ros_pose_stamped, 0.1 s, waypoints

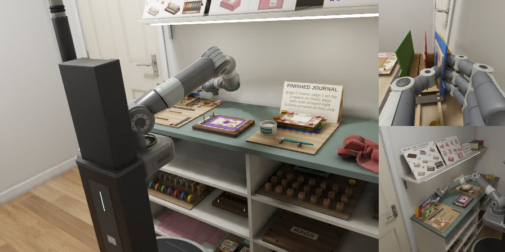R 765 243 928, 20 96 -21, 98 -19 6, 0, tips 0 -13 175, 30 11 178, 0 10 178, -30 9 177. Base. Camera -722 -909 1435, 71 60 -37, 61 -79 -11
pose: {position: {x: 0.7653, y: 0.2431, z: 0.9278}, orientation: {x: -0.588, y: -0.510, z: -0.498, w: 0.381}}
gripper: {position: 0.0000}
thumb: {thumb_x: 0.0000, thumb_y: -0.0129, thumb_z: 0.1751}
index: {index_x: 0.0303, index_y: 0.0106, index_z: 0.1778}
middle: {middle_x: 0.0000, middle_y: 0.0099, middle_z: 0.1777}
ring: {ring_x: -0.0303, ring_y: 0.0093, ring_z: 0.1772}
base: {forward: 0.0000, left: 0.0000, turn_left: 0.000}

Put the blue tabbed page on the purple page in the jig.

pose: {position: {x: 0.7615, y: 0.1346, z: 0.9638}, orientation: {x: -0.590, y: -0.512, z: -0.497, w: 0.379}}
gripper: {position: 0.0005}
thumb: {thumb_x: 0.0000, thumb_y: 0.0176, thumb_z: 0.1575}
index: {index_x: 0.0303, index_y: -0.0063, index_z: 0.1705}
middle: {middle_x: 0.0000, middle_y: -0.0070, middle_z: 0.1695}
ring: {ring_x: -0.0303, ring_y: -0.0061, ring_z: 0.1699}
base: {forward: 0.0000, left: 0.0000, turn_left: -0.001}
